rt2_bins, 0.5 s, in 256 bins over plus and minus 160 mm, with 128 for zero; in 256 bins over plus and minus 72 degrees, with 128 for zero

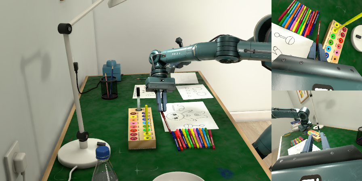R 539 -164 178, 54 84 0, 84 -54 -1, 26. L 587 160 84, -3 58 -81, 96 24 13, 8. Base. Camera 624 1404 594, 5 -94 -33, -100 -3 -4

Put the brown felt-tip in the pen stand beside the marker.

0 128 128 128 128 128 128 194 151 84 186 77 103 166 255 128 128 128
